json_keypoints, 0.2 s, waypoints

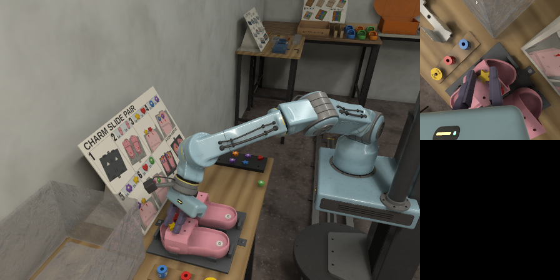R 549 606 85, 25 46 -85, 87 -50 -1, 25. Base. Camera 272 1150 673, 26 -82 -50, -95 -30 0
{"arm": {"points": [519.2, 550.5, 187.1, 529.6, 617.0, 85.2, 569.0, 594.4, 84.6]}, "base": [0.0, 0.0, 0.000]}

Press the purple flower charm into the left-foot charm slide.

{"arm": {"points": [519.7, 549.1, 195.7, 530.2, 615.5, 93.8, 569.5, 592.9, 93.2]}, "base": [0.0, -0.1, 0.000]}
